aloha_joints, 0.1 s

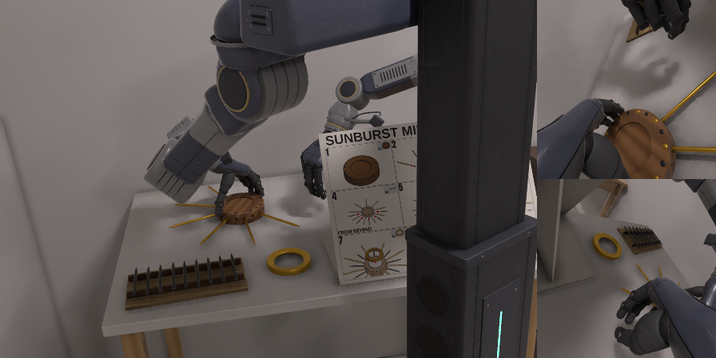R joints 53 70 -110 87 108 -52 -74, 420 -136 867, 2 1 -100, -9 100 1, 10, tips 15 35 125, 24 59 126, 6 59 126, -10 40 66, -21 39 60. L joints 10 53 -58 42 78 -62 -67, 574 12 831, 0 0 -100, -15 99 0, 96, tips 15 20 120, 21 -112 121, 4 -111 123, -13 -106 122, -28 -103 103. Torso joints 647. Base. Camera -626 634 1479, 79 -47 -40, -54 -84 -9
[0.175, 0.918, -1.018, 0.737, 1.353, -1.083, -1.177, 1.00, 0.015, 0.020, 0.120, 0.021, -0.112, 0.121, 0.004, -0.111, 0.123, -0.013, -0.106, 0.122, -0.028, -0.103, 0.103, 0.928, 1.221, -1.923, 1.517, 1.877, -0.903, -1.293, 0.10, 0.015, 0.035, 0.125, 0.024, 0.059, 0.126, 0.006, 0.059, 0.126, -0.010, 0.040, 0.066, -0.021, 0.039, 0.060, 0.647, 0.000, 0.000, 0.000]

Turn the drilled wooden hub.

[0.225, 0.886, -1.044, 0.843, 1.276, -1.032, -1.001, 1.00, 0.015, 0.025, 0.117, 0.021, -0.117, 0.117, 0.004, -0.117, 0.120, -0.013, -0.112, 0.118, -0.028, -0.110, 0.098, 1.097, 1.232, -1.948, 1.546, 1.891, -0.921, -1.334, 0.10, 0.015, 0.034, 0.125, 0.024, 0.059, 0.126, 0.006, 0.059, 0.126, -0.010, 0.040, 0.066, -0.021, 0.039, 0.059, 0.648, 0.000, 0.000, 0.000]
